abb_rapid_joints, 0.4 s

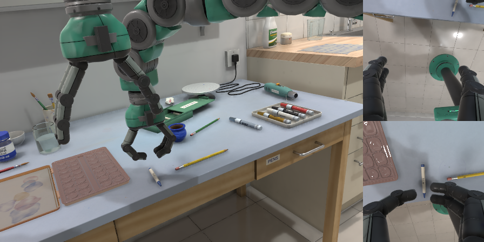R joints -25 25 -2 4 1 29 137, 743 142 58, 1 0 -100, -32 -95 0, 21, tips 0 -20 130, 12 18 131, -12 19 131. L joints 3 8 5 21 -10 24 75, 584 299 248, 0 0 -100, -18 -98 0, 126, tips 0 75 145, 12 -74 147, -12 -74 147. Camera 205 475 384, 72 -59 -36, -66 -74 -10
T_ROB_R: MoveAbsJ [-24.8,24.8,-1.7,4.5,0.5,29.0,137.0], vmax, fine, tool0;
T_ROB_R: g_MoveTo 21.2;
T_ROB_R: Set_thumb [0.0,-19.8,129.5];
T_ROB_R: Set_index [11.5,18.5,130.5];
T_ROB_R: Set_middle [-11.5,18.5,131.1];
T_ROB_L: MoveAbsJ [3.4,7.7,5.1,21.0,-9.9,24.3,75.3], vmax, fine, tool0;
T_ROB_L: g_MoveTo 126.1;
T_ROB_L: Set_thumb [0.0,75.1,145.4];
T_ROB_L: Set_index [11.5,-74.1,146.5];
T_ROB_L: Set_middle [-11.5,-74.1,146.5];

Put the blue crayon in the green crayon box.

T_ROB_R: MoveAbsJ [-25.1,25.0,-1.7,4.5,0.7,28.9,137.5], vmax, fine, tool0;
T_ROB_R: g_MoveTo 20.8;
T_ROB_R: Set_thumb [0.0,-19.7,129.5];
T_ROB_R: Set_index [11.5,18.1,130.7];
T_ROB_R: Set_middle [-11.5,18.7,131.0];
